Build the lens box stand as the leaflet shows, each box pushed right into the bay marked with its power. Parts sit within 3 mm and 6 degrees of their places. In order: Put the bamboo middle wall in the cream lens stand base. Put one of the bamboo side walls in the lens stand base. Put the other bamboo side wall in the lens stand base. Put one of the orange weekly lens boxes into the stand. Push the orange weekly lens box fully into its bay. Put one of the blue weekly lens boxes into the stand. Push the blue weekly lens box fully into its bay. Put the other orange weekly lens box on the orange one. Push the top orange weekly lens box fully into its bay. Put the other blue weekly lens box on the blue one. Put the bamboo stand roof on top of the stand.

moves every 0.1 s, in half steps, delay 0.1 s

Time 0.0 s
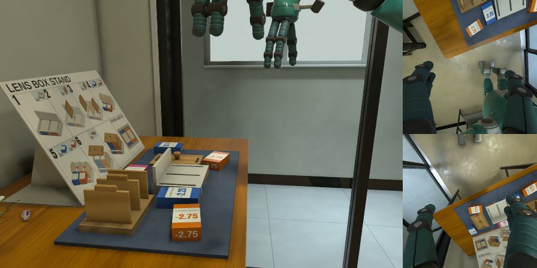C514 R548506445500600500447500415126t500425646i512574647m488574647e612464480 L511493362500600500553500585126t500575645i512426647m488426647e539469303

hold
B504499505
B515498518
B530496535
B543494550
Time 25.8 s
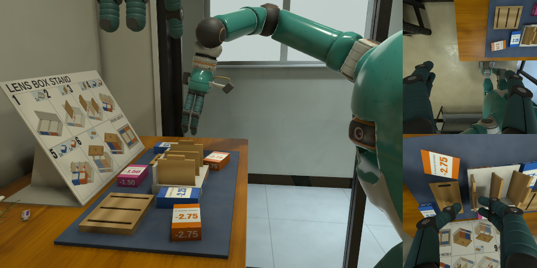C514 R496547452483599500478496402043t500469646i512529647m488529647e551478510 L487493337500600500520500598126t500575645i512426647m488426647e535469291

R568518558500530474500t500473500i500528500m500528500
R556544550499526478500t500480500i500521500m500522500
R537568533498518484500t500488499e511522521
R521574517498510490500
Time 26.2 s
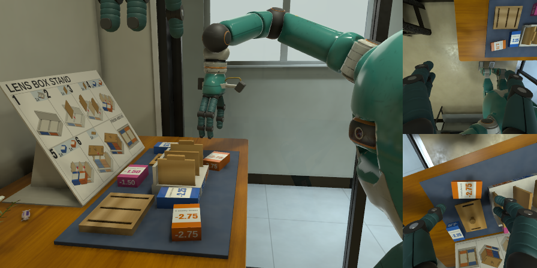C514 R508555462499600500460500408096t500443646i512556647m488556647e557481517 L487493337500600500520500598126t500575645i512426647m488426647e535469291

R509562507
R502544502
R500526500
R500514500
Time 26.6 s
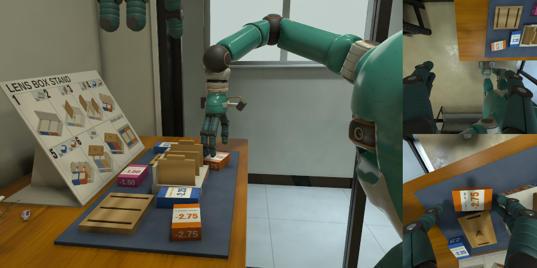C514 R509565463501600500459501409099t500441645i512557647m488558647e555485518 L487493337500600500520500598126t500575645i512426647m488426647e535469291

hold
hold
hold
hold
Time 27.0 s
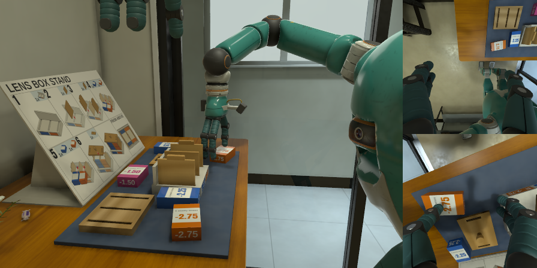C514 R509566463501600500459500409099t500441645i512557647m488558647e555486518 L487493337500600500520500598126t500575645i512426647m488426647e535469291

R500490502
R501482504
R501488504500500502500
R503502504
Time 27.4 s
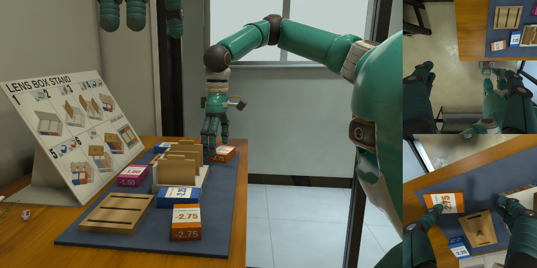C514 R509563464500600500459500409099t500441645i512557647m488558647e556485518 L487493337500600500520500598126t500575645i512426647m488426647e535469291

R502510502
R500510500
R500506498
hold
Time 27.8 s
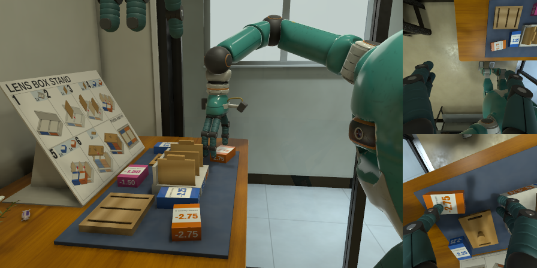C514 R510565464500600500459500409099t500441645i512557647m488558647e556485518 L487493337500600500520500598126t500575645i512426647m488426647e535469291

hold
hold
R507496517
R511494535
R518494552498500500500e545496531
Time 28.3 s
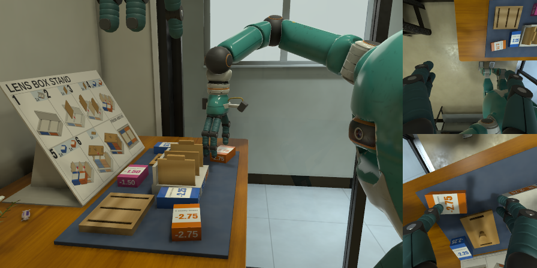C514 R511565467500600500459500409099t500441645i512557647m488558647e559486521 L487493337500600500520500598126t500575645i512426647m488426647e535469291

R521496557
R517504546
R510512527
R504510512
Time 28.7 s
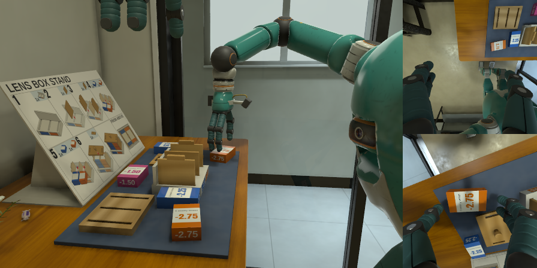C514 R514565477500600499459499409099t500441645i512557647m488558647e567486526 L487493337500600500520500598126t500575645i512426647m488426647e535469291

hold
hold
hold
R500516500t500509500i500496500m500496500
R500532500
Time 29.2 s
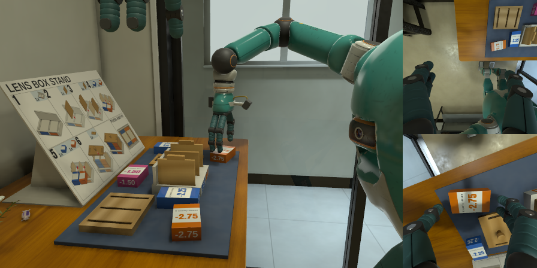C514 R514566477500600499459499409099t500441645i512557647m488558647e567486526 L487493337500600500520500598126t500575645i512426647m488426647e535469291

R500536500t500507500i500496500m500496500
R500530500t500501500i500495500m500496500
R500518502m500496500
Ri500495500m500496500
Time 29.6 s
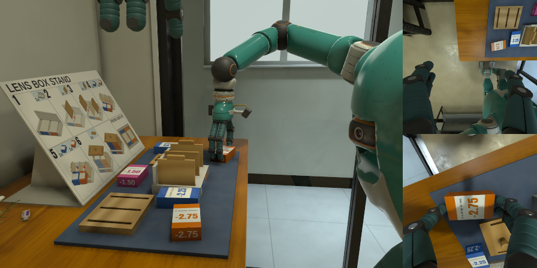C514 R514573477500600499459500409087t500449645i512552647m488553647e565489526 L487493337500600500520500598126t500575645i512426647m488426647e535469291

Rt500501500i500495500m500496500
Rt500503500i500495500m500496500
Ri500495500m500495500
Rt500499500i500501500m500495500
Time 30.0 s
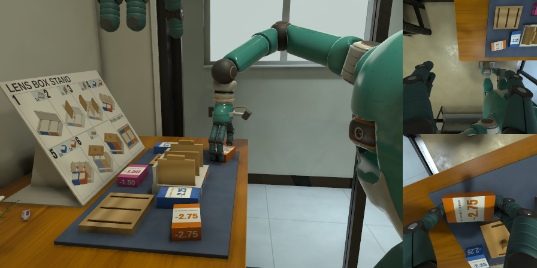C514 R514573477500600499459499409082t500449645i512548647m488548647e565489526 L487493337500600500520500598126t500575645i512426647m488426647e535469291

Rt500500501i500499500m500500499
Rt500504500i500497500m500498500
Rt500509500i500494500m500496500
Rt500510500i500494500
R500498498t500509500i500492500m500493500
R499488492500492500500
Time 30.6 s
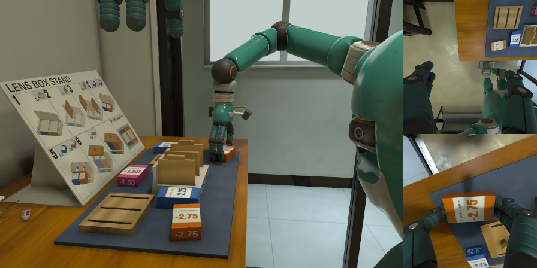C514 R514573477500600499459499409080t500450646i512548647m488548646e565489526 L487493337500600500520500598126t500575645i512426647m488426647e535469291

R499474482500480500500
R500462460500454500500e483480482
R498454438500430500500e471474472
R499450425500418500500
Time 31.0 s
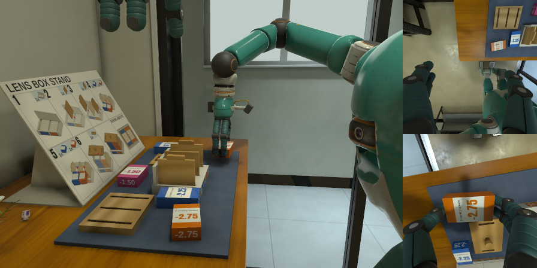C514 R514567471500600499482499402080t500450646i512547647m488547646e564487525 L487493337500600500520500598126t500575645i512426647m488426647e535469291

R498448423500416500500
R499448425500414500500
R499450425500414500500e461480457
R498454423500414500500e460480453
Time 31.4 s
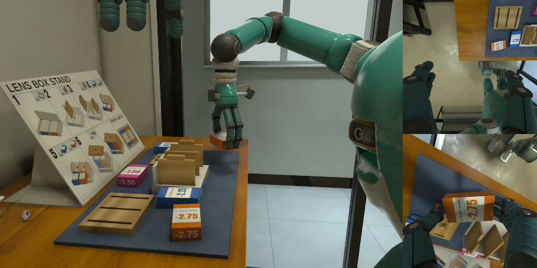C514 R514555453500600500550500414080t500450646i512547647m488547646e554482515 L487493337500600500520500598126t500575645i512426647m488426647e535469291

R498460423500416500500e460484452
R499482429500420500500e460496453
R498510436500426500500e459510458
R499544452498444500500e463526467
